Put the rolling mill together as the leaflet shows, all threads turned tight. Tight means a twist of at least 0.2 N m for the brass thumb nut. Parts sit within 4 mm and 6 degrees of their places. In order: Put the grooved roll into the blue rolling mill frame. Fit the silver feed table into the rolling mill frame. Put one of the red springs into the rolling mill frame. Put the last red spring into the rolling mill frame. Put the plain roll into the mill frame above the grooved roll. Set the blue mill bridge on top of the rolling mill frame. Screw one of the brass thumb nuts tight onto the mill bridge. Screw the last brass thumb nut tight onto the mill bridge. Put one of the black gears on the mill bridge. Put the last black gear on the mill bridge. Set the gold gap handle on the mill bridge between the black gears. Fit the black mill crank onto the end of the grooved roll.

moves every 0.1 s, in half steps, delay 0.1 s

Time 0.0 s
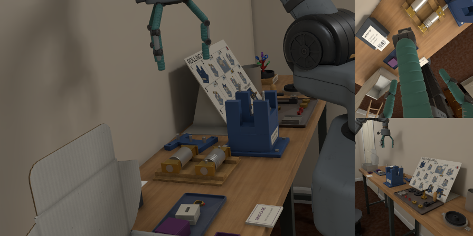C516 R491544514500600500540500591128e530470470

hold
B500498500
B500494500
B500487500
B500481500
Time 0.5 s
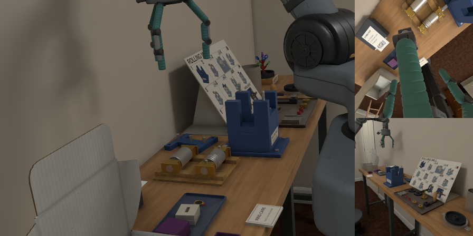C516 R492544515500600500540500591128e530470471

B500474500
B500468500
B501463501
B501458501
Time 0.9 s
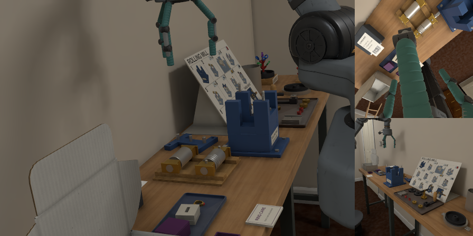C516 R497544527500600500540500592128e534470481

B500452500
B500448500
B500444501
B500440501
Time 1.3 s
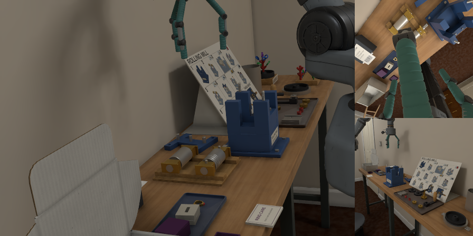C516 R505544547500600500540500592128e542470499

B501436500
B501435500
B500432501
B500429501
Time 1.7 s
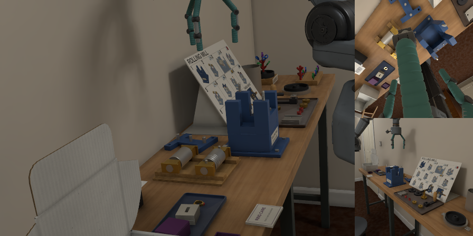C516 R516544572500600500540500592128e553470525

B500428501
B500428500
B500428500
B500428501
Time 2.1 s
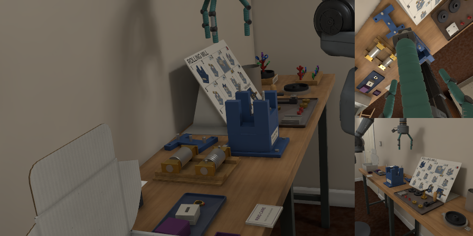C516 R529544601500600500540500592128e566470553

B500430501
B500431501
B500432500
B500435500
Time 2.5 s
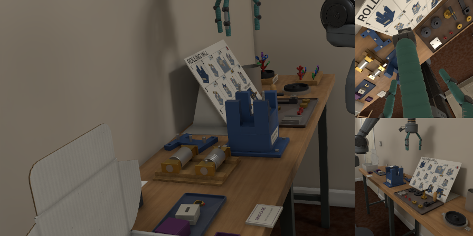C516 R541544629500600500540500592128e578470582

B500439501
B500443501
B500447500
B500451500
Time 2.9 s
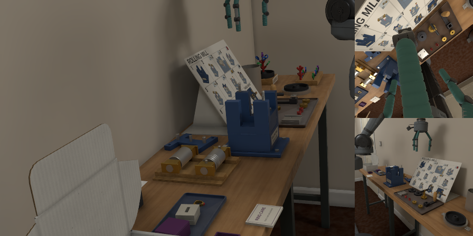C516 R551544654500600500540500592128e589470607

B500456501
B500461501
B500467500
B500473500
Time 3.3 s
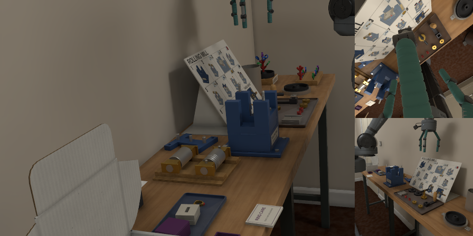C516 R558544671500600500539500592128e596470625

B500479500
B500485500
B500491500
hold
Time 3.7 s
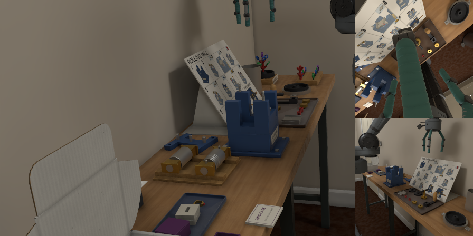C516 R562544679500600500539500592128e600470634

hold
R492504480500502500470
R487510461
R478518439500502500500
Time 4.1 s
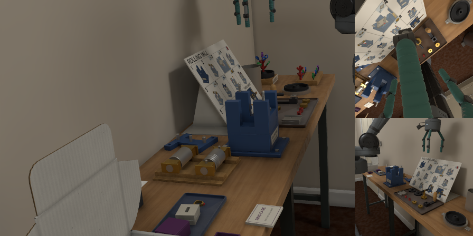C516 R561545676500600500540500592124e601469634

R472522420500504500500
R467524408500506500500
R466526403500506500500
R467528401500506500500
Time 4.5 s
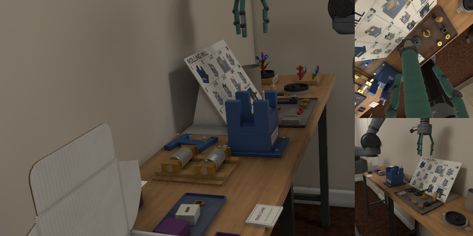C516 R554550658500600500543500590098e600465624

R467528401500506500500
R467528401498506499500
R467528401
R464528402499504502500
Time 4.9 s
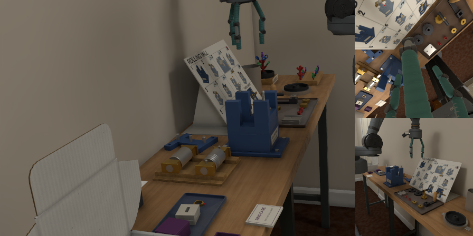C516 R547556637500600500547500588098e598463614

R464526402499506502500
R467526401498506499500
R467528401498506499500
R467528401499506502500
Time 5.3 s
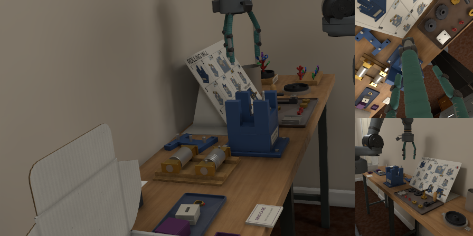C516 R539562615500600500551500586098e592462604

R467528401499506502500
R467526403500506500500
R467528401500504500500
R465528400499504502500
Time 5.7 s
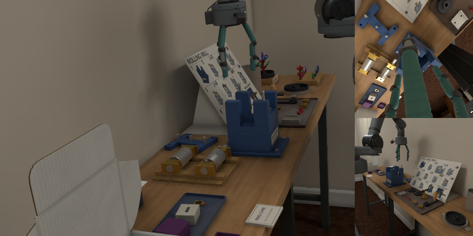C516 R532568593500600501555499584098e583464594

R466528403499506502500
R467526401499506502500
R467526401499506502500
R466528403e458526446
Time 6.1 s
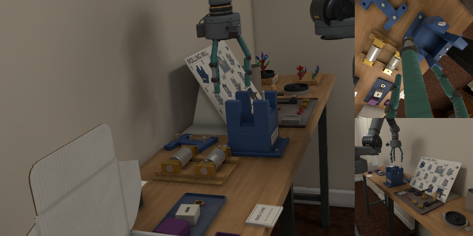C516 R524575572500600501558499581098e573467582

R466528403499504502500
R467526408497506501500
R472526417
R480528444499502502500
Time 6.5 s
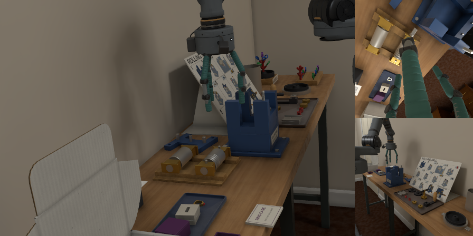C516 R517581551500600500562499579098e563473569

R490528472499502502500
R495516493
hold
hold
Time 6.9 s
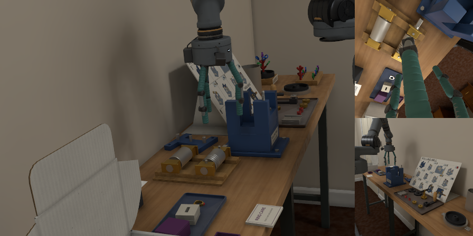C516 R515585545500600500562500578098e558477563

hold
R500502500
R500510500e502508501
R502524501e502524501
R502538501e502538501
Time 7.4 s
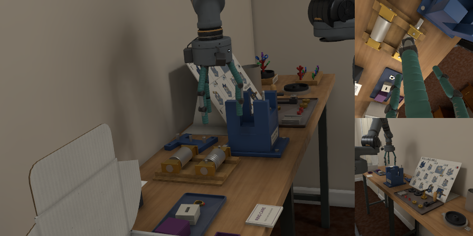C516 R515586545500600500562500578098e559477563

R500550500e498546499
R500554500e496548498
R500550500e498548499
R500546500e500546500
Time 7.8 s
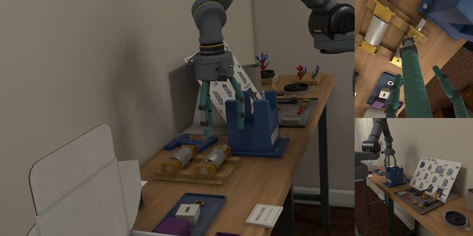C516 R515597545500600500562500578098e558487563

R500542500e502544501
R500534500e505540503
R500518500e505524503
hold
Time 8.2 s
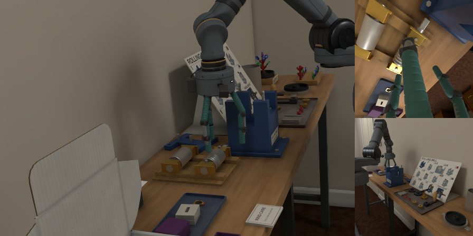C516 R515606545500600500562500578098e559497563

hold
hold
hold
R502512501
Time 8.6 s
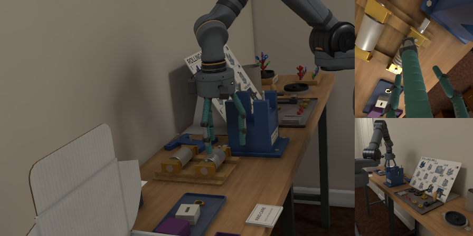C516 R515606545500600500562500578098e559498563

R506522501501500498500
R506530501501502498500
R503530499500504500500
R501520498500508500500
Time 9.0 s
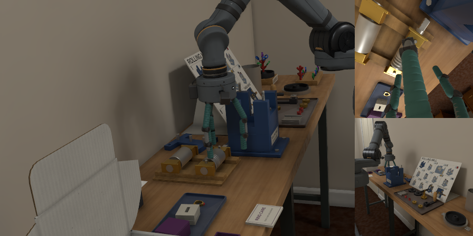C516 R516610545501600500563499578098e557499562

R499508497500510500500
hold
hold
R500500500500502500500
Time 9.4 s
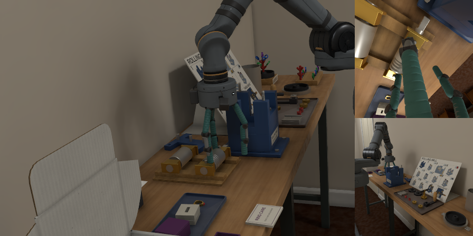C516 R516613545500600500567499575098e556500562

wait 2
R500500500500502500490
R500500500500502500490
R500500500500502500490
R500502500501502498490
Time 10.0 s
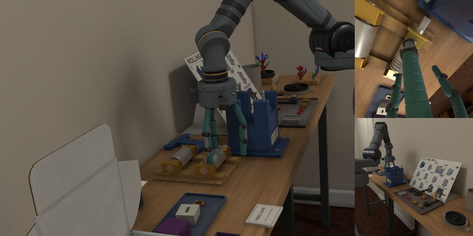C516 R516613545500600500567500574093e556500562

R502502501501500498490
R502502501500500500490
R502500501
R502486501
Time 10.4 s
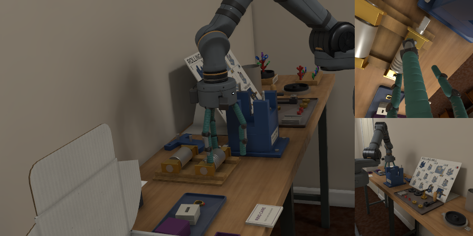C516 R516613545500600500567500574092e556500562

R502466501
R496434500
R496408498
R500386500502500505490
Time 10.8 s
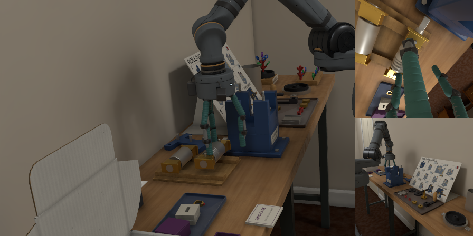C516 R515604545501600500567499574094e558498563

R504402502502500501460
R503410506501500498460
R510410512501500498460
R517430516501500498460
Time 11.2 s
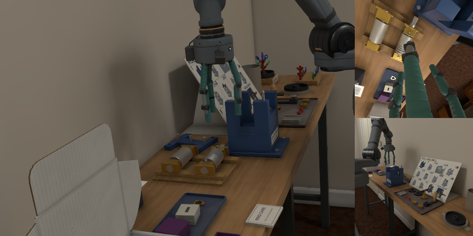C516 R516582545500600500567500574076e567490566

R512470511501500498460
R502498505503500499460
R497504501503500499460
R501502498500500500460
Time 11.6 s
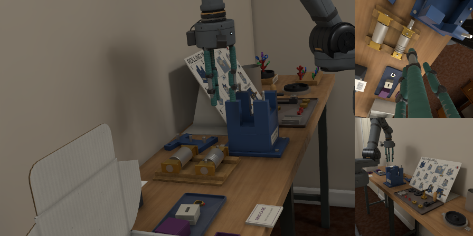C516 R518576547500600501567499574041e571488568

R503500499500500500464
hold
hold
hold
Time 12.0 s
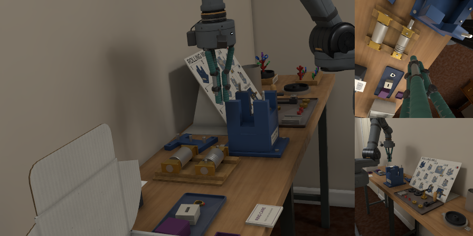C516 R518576547500600501567499574005e571488567

R498518499500498500540
R496540498500496500540
R492568498500492500540
R490586497499490502540
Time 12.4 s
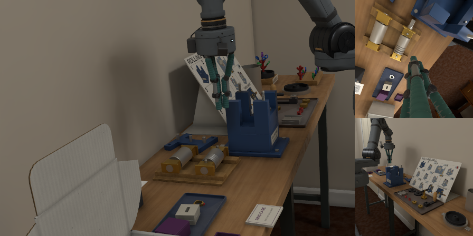C516 R518582547500600501565499576011e570489567

R490592497497488501540
R491588495497490501540
R493568496499494502540
R498546499499496502540
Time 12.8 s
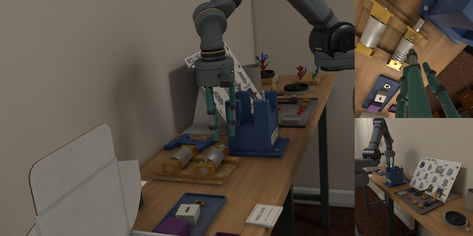C516 R516601546501600501559499581046e562494564

R500522500499498502540
R499506502500500500538
hold
R500500500
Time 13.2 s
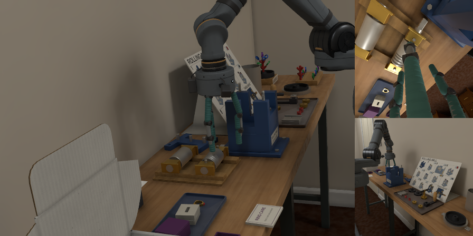C516 R515605546500600501558499581082e559497564

hold
R500502500
R500512500499500502500
R500524500
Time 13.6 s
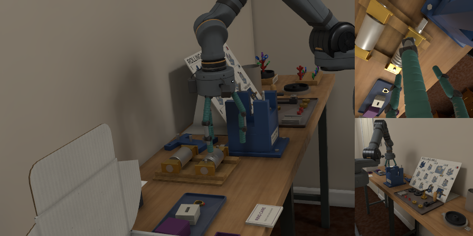C516 R515606546500600500558500581098e559497564

R500530500
R499532497500502500500
R499522497500508500500
R500510496500510500500
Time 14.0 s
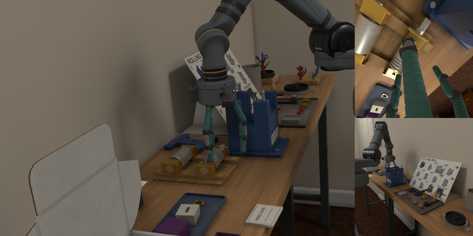C516 R515612546500600500560500580098e557499563

R501502498500506500500
R500502500
R500502500500502500500
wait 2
R502502501500502500490
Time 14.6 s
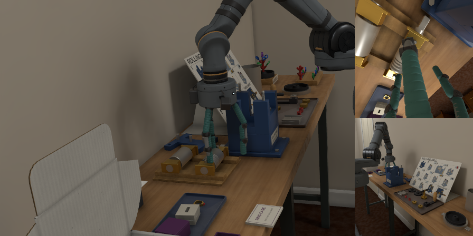C516 R515613545499600500563500578098e556500562

R502502501500502500490
R502502501500502500490
R502502501501502498460
R503504499499502497490
